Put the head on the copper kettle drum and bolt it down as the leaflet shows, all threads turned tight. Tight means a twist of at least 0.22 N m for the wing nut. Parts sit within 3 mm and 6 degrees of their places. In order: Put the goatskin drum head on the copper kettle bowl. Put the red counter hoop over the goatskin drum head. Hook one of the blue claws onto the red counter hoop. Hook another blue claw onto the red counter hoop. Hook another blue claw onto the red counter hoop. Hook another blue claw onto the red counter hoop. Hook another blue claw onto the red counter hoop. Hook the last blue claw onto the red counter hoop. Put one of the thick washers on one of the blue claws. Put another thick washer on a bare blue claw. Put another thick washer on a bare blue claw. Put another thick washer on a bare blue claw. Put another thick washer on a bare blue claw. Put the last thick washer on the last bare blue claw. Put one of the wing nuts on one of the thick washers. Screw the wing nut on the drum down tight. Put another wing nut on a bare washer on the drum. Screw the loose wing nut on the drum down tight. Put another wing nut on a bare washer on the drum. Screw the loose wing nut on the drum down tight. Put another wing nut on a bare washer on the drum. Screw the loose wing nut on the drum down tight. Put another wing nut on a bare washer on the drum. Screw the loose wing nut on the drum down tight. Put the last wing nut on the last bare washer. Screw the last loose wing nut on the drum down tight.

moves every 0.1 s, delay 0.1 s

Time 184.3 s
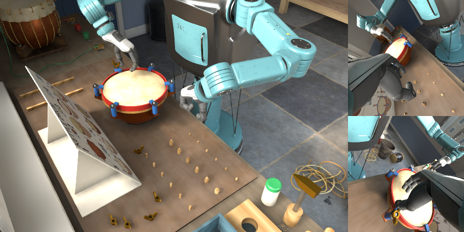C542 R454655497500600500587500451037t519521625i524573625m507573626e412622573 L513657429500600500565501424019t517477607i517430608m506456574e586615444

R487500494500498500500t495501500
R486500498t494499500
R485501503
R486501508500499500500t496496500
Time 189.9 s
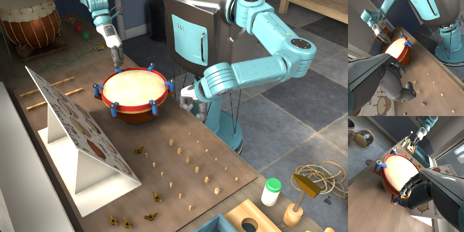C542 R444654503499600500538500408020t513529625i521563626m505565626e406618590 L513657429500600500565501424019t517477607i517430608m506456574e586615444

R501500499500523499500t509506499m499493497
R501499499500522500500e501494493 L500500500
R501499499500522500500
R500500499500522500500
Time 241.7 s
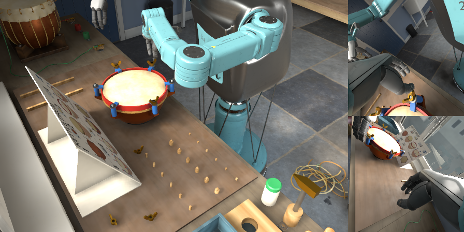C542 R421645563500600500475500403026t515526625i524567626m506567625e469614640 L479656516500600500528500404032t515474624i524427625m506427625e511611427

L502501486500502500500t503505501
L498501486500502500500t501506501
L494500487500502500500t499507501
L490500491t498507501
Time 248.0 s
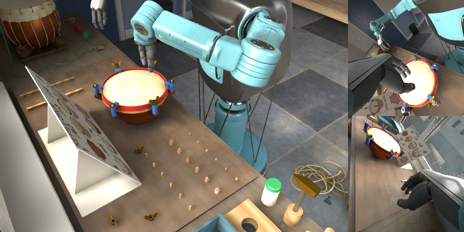C542 R421645563500600500475500403026t515526625i524567626m506567625e469614640 L479631457500600500538500408027t516475625i524433625m506432625e546595405

L503513462500467500500
L502513462499466500500
L502514463499466500500
L502514463500466500500e527505497
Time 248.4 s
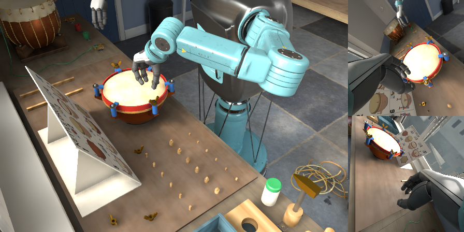C542 R421645563500600500475500403026t515526625i524567626m506567625e470614640 L479636441500600500578500437027t516475625i524433625m506432625e561598400

L503514463500466500500e524504500
L503513463500466500500e520505500
L502514463500467500500e515505500
L502515463500467500500
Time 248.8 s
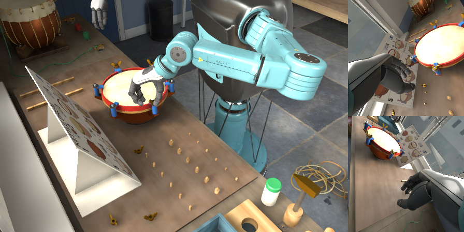C542 R421645563500600500475500403026t515526625i524567626m506567625e470613640 L480642425500600500598500482027t516475625i524433625m506432625e571601400

L503514462500466500500
L503515462500466500500
L502516461499466500500
L502517460499466500500
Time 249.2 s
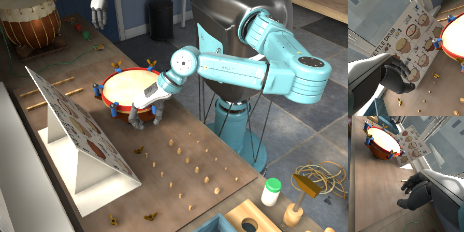C542 R421645563500600500475500403026t515526625i524567626m506567625e470613640 L481649409500600501595500530027t516475625i524433625m506432625e575603399

L502517460500466500500
L503519459500466500500e488499499
L503520459500466500500
L502521457499467500500
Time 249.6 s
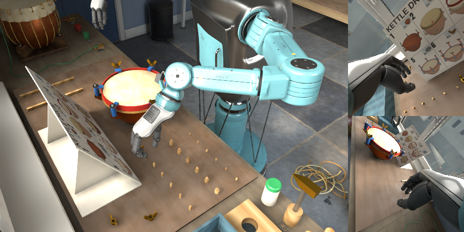C542 R421645563500600500475500403026t515526625i524567626m506567625e470614640 L481656392500600501569500572027t516475625i524433625m506432625e572604399

L502525456499467500500
L503529457500469500500
L503532460500471500500
L502534466500475500500
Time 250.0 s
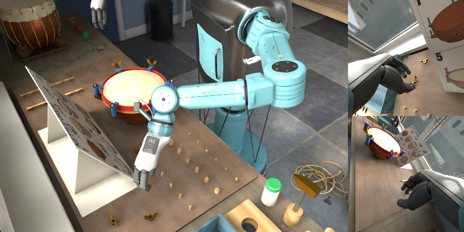C542 R421645563500600500475500403026t515526625i524567626m506567625e469614640 L482667373500600501529499596027t516475625i524433625m506432625e564606399

L501534475499480500500e474509503
L501531485499485500500e478509503
L500525493500490500500e484508503
L500517497500495500500
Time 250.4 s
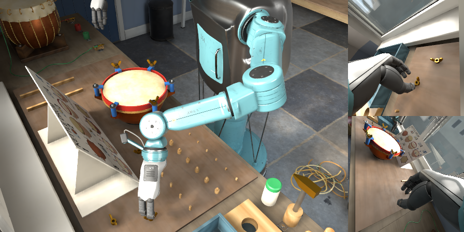C542 R421645563500600500475500403026t515526625i524567626m506567625e469614640 L483681364500600500502500600027t516475625i524433625m506432625e553610400

L500507499
hold
hold
hold
L500507500500499500500
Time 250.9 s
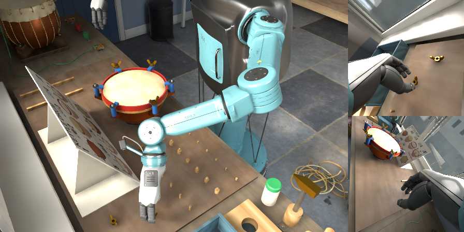C542 R421645563500600500475500403026t515526625i524567626m506567625e469614640 L482684364500600500500500600027t516475625i524433625m506432625e551611401

L499515500
L499517500500499500500
L500515500
L500511500
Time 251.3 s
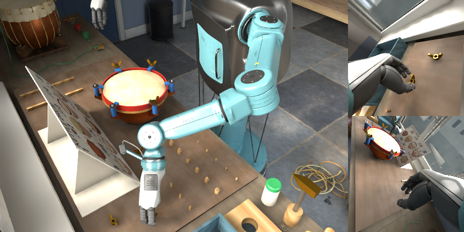C542 R421645563500600500475500403026t515526625i524567626m506567625e469614640 L482689364500600500498500600027t516475625i524433625m506432625e549614401

L500507500
L500503500
hold
Lt499500499
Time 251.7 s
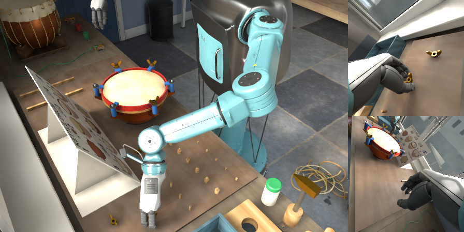C542 R421645563500600500475500403026t515526625i524567626m506567625e469614640 L482692363500600500498500600027t516475624i524433625m506432625e549615402

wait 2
L500501500t500495500i500504500m501505500
Lt500496500
Li500504500m500505500
Lt500496500i500504500m500505500
Lt500496500i500504500m500505500
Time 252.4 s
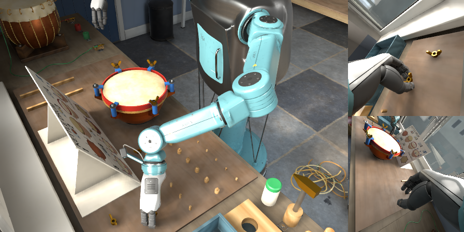C542 R421645563500600500475500403026t515526625i524567626m506567625e469614640 L482692364500600500498500600020t515472624i524436625m507437625e549615402

Li500505500m500505500
Lt500495500i500505500m500505500
Lt500495500i500505500
Lt500495500
